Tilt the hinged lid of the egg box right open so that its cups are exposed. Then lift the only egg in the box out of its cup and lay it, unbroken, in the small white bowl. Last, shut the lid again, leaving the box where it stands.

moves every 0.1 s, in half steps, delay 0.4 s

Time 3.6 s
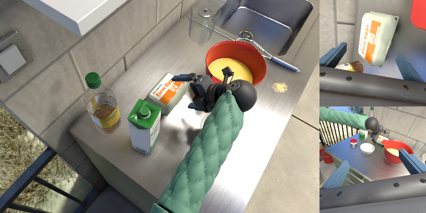C560 R651614326404527511501463593110e760695261 L529663359440566546552575460110e504637221

L503494496
hold
hold
hold
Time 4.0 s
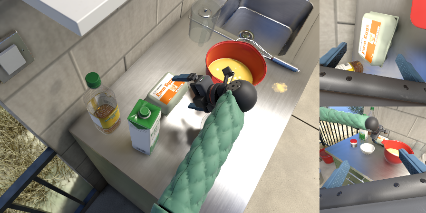C560 R651614326404526511501463593110e760695261 L529663359440566546552575460110e504637221

L488508512
L472522524500502502500
L470526524
L477518517
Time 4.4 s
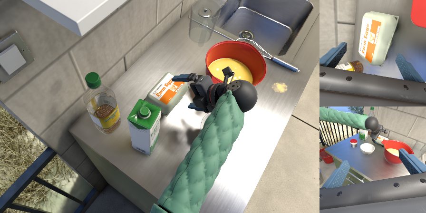C560 R651614326404526511501463593110e760695261 L529662359440566546552575460110e503637221

L482512511
L485508508
L491498505
L498486502
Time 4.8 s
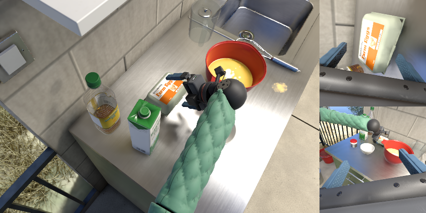C560 R651614327404527511501463593110e760695261 L523667363440566546551576459110e504638221

L500474500
L500468500
L498460500
L496450501502498502500
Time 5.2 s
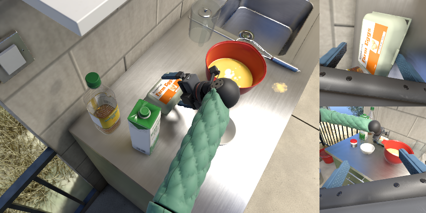C560 R651614326404527511501463593110e760695261 L520669365440565547551576459110e505638222

L491444507504498503500
L486440510504498503500
L478438515503498505500
L469438520503498505500
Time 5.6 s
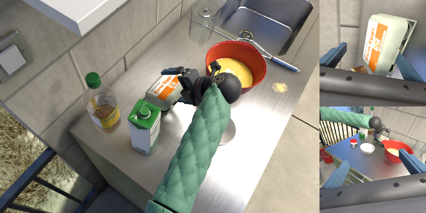C560 R651614326404527511501463593110e760695261 L520662366440565547551576460110e504636222

L462446525501498504500
L455448532503498505500
L450460535503498505500
L446468538503496505500
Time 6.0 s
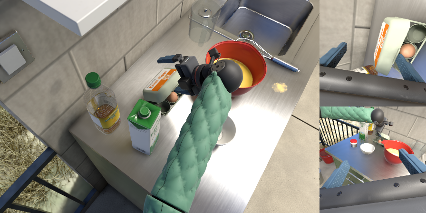C560 R651614326404526511501463593110e760695261 L515651369438563547550578462110e504631224

L440482540503496505500e527470538
L441492540503498505500e527472536
L448500535503500505500e529484537
L464510525504500501460e530506533
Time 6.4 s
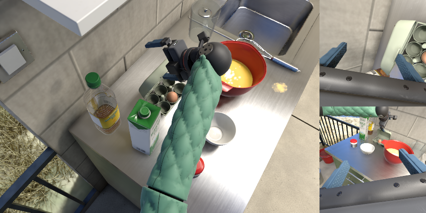C560 R651614326404527511501463593110e760695261 L505642376435560547548580464110e506627228

L493516503511492492460e520520517
L523518481519484483460e509526505
L536516473524480477480
L538514473524480477500
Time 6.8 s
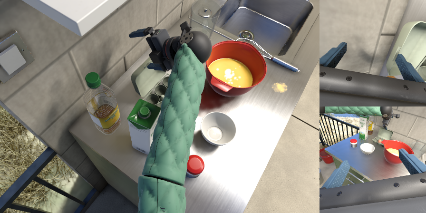C560 R651614326404527511501463593110e760695261 L492641385433557547547582467110e509621233

L538518473524480477500
L538518475524480477500
L536518475524480477500
L536516475524480477500
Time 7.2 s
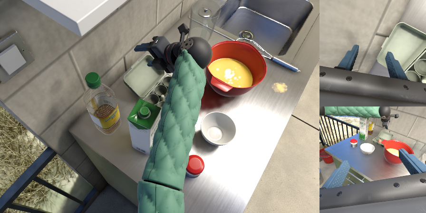C560 R651614326404526511501463593110e760695261 L496646382435560547560578484060e509625231

L534516475524478477500
L534514475524478477500
L536514475524480477500
L534516475522480477500
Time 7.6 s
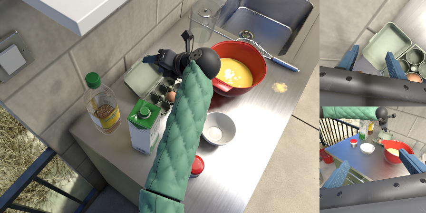C560 R651614326404526511501463593110e760695261 L504650377439562549574567507060e507631227

L534516477522480477500
L536514477524480477500
L536514475524480477500
L536514475524480477500
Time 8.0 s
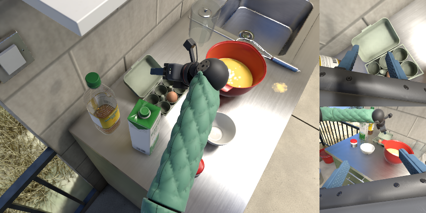C560 R651614326404526511501463593110e760695261 L511654371442564551581550530060e506638224

L536516475524480477500
L538518475524480477500
L538516475524480477500
L536514475521482479500
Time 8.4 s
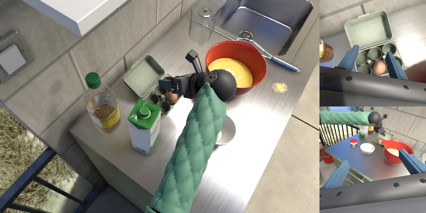C560 R651614326404526511501463593110e760695261 L518658367445565553582529549060e506645220

L523510483512488486500
L509500493
hold
hold
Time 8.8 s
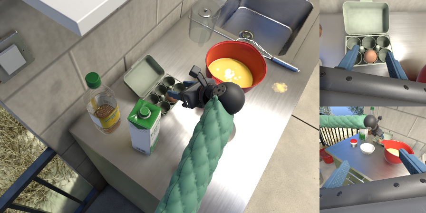C560 R651614326404526511501463593110e760695261 L525662362448564557577505564060e506652216

L491516505505500507497e504502503
L482536510511502510500e494492497
L482540510509502507500e494494497
L485526508507502505500
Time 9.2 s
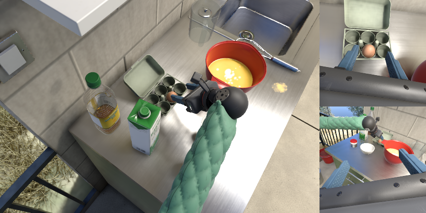C560 R651614326404526511501463593110e760694261 L527664360449565557575500567060e506655215

L491520507
L493518507502500502500
L493516509
L493516509
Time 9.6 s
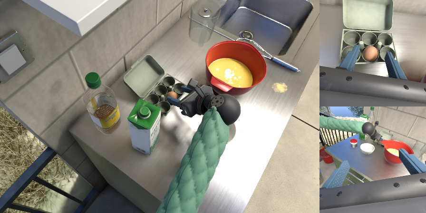C560 R651614326404527511501463593110e760695261 L524671363446559561575500566057e504654213

L495508505
hold
hold
L503494496500500500497
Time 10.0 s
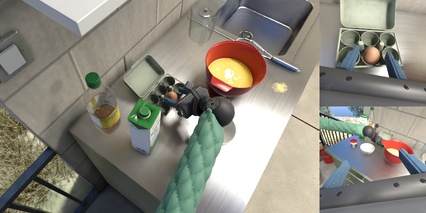C560 R651614326404526511501463593110e760695261 L521675365446557561575500566057e505655213

hold
L502496498
L502496498500500500497
hold
L502496498500500500497
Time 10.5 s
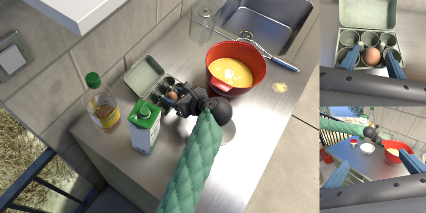C560 R651614326404526511501463593110e760695261 L521676365446557562575500566057e505656213

hold
L502496498500500500497
hold
L502494498500500500497
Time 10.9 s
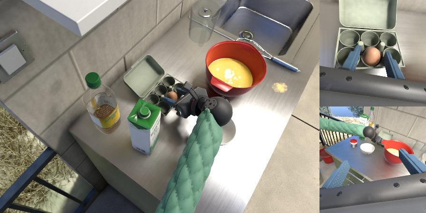C560 R651614326404527511501463593110e760695261 L521676365446557561575500566052e505656213

hold
L502496498502500500497
hold
L502496498500500500497
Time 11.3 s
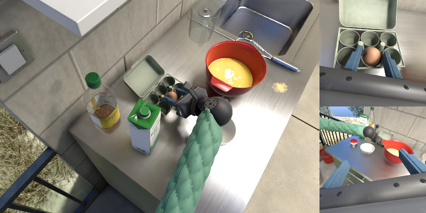C560 R651614326404527511501463593110e760695261 L521677365446558561575500566046e505656213

hold
L502496498500500502497
hold
L503496496500500500500
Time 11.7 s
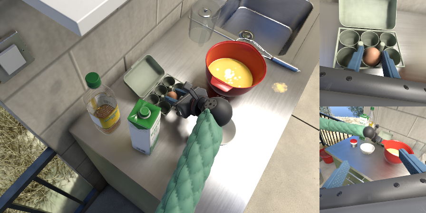C560 R651614326404527511501463593110e760695261 L521676365446557562575500566040e505656213

hold
hold
hold
L502476498
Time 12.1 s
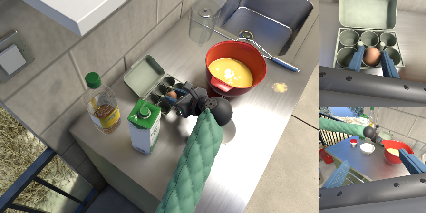C560 R651614326404526511501463593110e760695261 L521676365446557562575501566038e505656213

L502456498e504484517
L505440497e503478519
L509436493e504480517
L521430483498504500500
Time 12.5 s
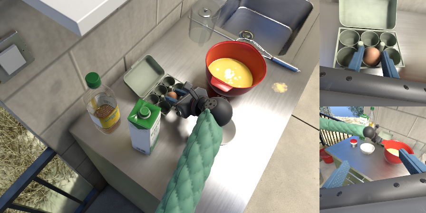C560 R651614326404527511501463593110e760695261 L521676365446557562575500566038e505656213

L535432471496510497500
L555454454494518497500
L570480440492524497500
L577498433493528495500
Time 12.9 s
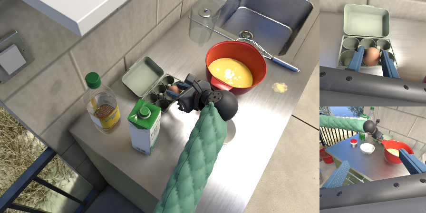C560 R651614326404526511501463593110e760694261 L522665364446557562575500566038e504651214

L579504433491528495500
L581504433491528495500
L581504431491528495500e486498474
L581506431491528495500e485496476
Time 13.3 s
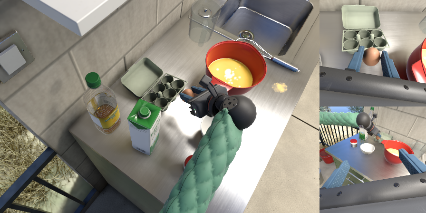C560 R651614326404526511501463593110e760695261 L534657354457561566584501554038e500648209

L574504436493526495500
L549502459494516497500
hold
hold
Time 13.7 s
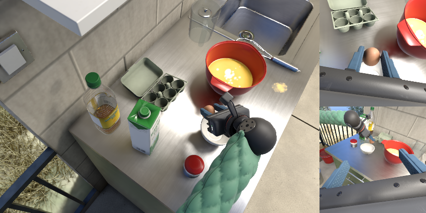C560 R651614326404526511501463593110e760694261 L550659340473567569593501536038e495648201

hold
L504524499500502500500
L505552497
L505562497
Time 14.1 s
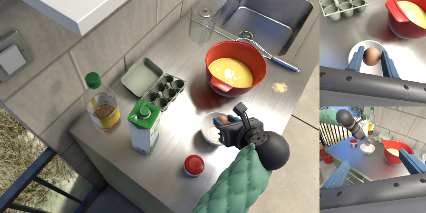C560 R651614326404526511501463593110e760695261 L558659333480569569596500527038e493647197

L502550498
L502538498
L502524498
L504512499
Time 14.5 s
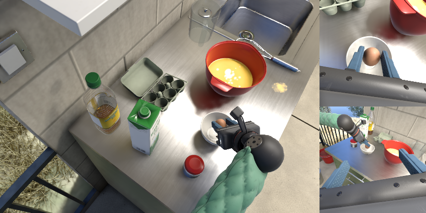C560 R651614326404527511501463593110e760695261 L559667333481570569597500526038e493649196

L504504499500500500516
hold
hold
hold
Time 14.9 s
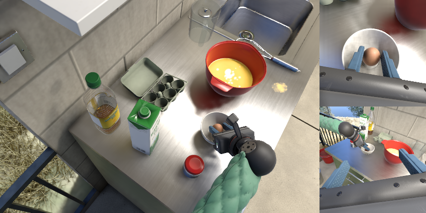C560 R651614326404527511501463593110e760695261 L559675333481570569597500526038e494653194

hold
hold
hold
hold
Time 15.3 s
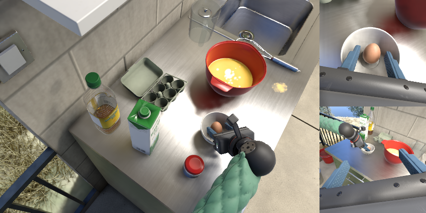C560 R651614326404527511501463593110e760695261 L559676333481570569597500526054e494653194

hold
hold
hold
hold
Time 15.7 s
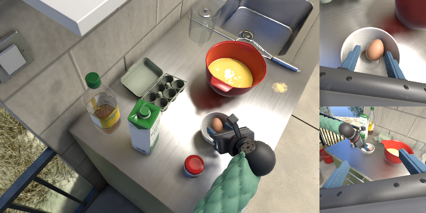C560 R651614326404527511501463593110e760695261 L559676333481570569597500526054e494653194

hold
hold
hold
R502490498e494494501 L503490496e503494507
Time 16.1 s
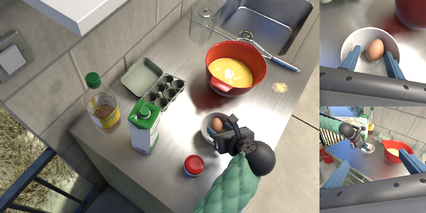C560 R651614326404527511501463593110e760695261 L559676333481570569597500526054e494653194

R502478498e494482501 L503478496e503482507
R505464497e496468499 L500464498e505470507
R505456497e496460501 L502454498e505464509
R503446496e495452507 L502444498e504460511
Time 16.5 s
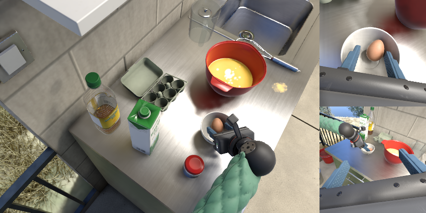C560 R651614326404527511501463593110e760695261 L559676333481570569597500526054e494653194

R502446498e493454507 L502446498e506462511
R502452498e493456503 L502452498e507464509
R502454498e496456501 L502454498e507462509
R504454499e496456501 L502452498e505462509
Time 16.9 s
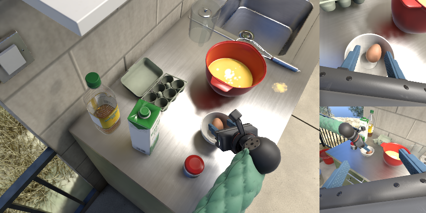C560 R651606326404526511501463593110e760688261 L559668333481570569597500526054e494646194

R504452499e494456501 L502452498e505462509
R503456496e494460501 L503456496e507464509
R503456496e494458501 L502456498e507464509
R502456498e496458501 L502456498e507464509
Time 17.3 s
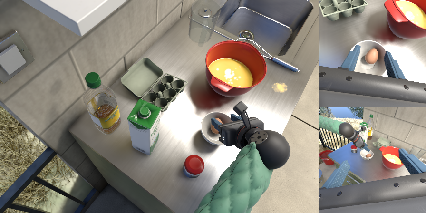C560 R651596326404527511501463593110e760679262 L559658333481570569597500526054e494637195

R504456499e496458501 L502454498e507462509
R504456499e494460501 L502456498e507464509
R503456496e494460501 L502456498e507466509
R503462496e494462499 L502460498e507466509
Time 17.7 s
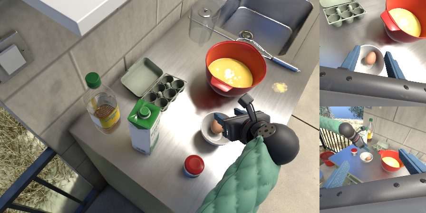C560 R651587326404527511501463593110e760669262 L559649333481570569597500526054e494628194

R502472498e497470495 L502472498e507472507
L503486496
hold
L502496498
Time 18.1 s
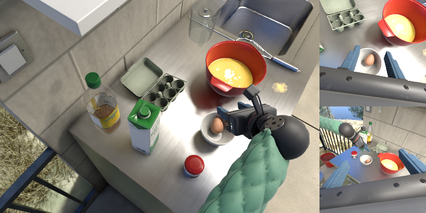C560 R651578326404526511501463593110e760661261 L559640333481570569597500526054e494619194

hold
hold
L472502528492508511472
L439510560484516524500
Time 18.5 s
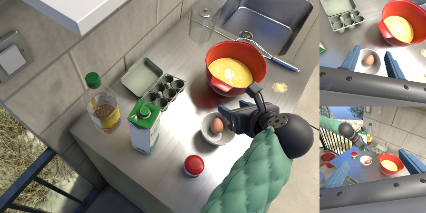C560 R651576326404527511501463593110e760657260 L559638333481570569597500526054e494615194

L426514574481518530500
L427516572481518530500
L427514570481518530500
L427514570481520530500e526480558
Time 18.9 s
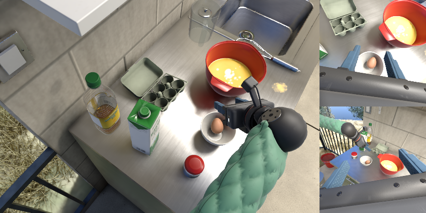C560 R651576326404526511501463593110e760657261 L554639337480571567597506522054e494614195

L427516570483520530500e531482563
L423520571483518530500e537486566
R505496497 L427526572481518530500
L426530574481518530500
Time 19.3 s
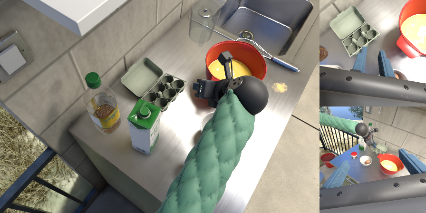C560 R651576327404527511501463593110e760657261 L538643353473575560595529506026e497610204

L429532572481518530500
L427536570483520530500
L429536568484520528500
L427538568483518530500
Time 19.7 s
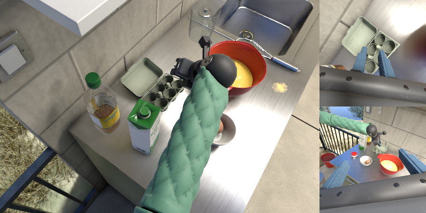C560 R651576326404527511501463593110e760657260 L521649369465576554586549488026e502605216

L429536570483518530500
L436534563484516528500
L462518537489510517500
L488502510497504508500
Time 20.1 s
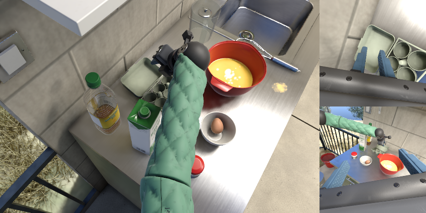C560 R651576327404527511501463593110e760657260 L505658385456575549572562469026e512604229

hold
R501494494 L503492494
R503496496 L500498498
L495518503498498500500
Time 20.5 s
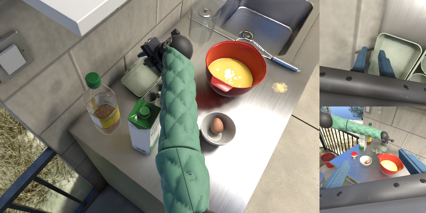C560 R651576327404526511501463593110e760657260 L493665396450573546559568456026e526603243

L493536509496498499500
L493538507496498501500
R504498499 L491530503498498502500
L490520502
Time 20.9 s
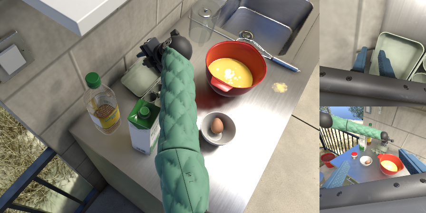C560 R651576326404527511501463593110e760657260 L493665396449572547558569457026e526603243

L490512501500498500500
L496504497
R502496498
hold
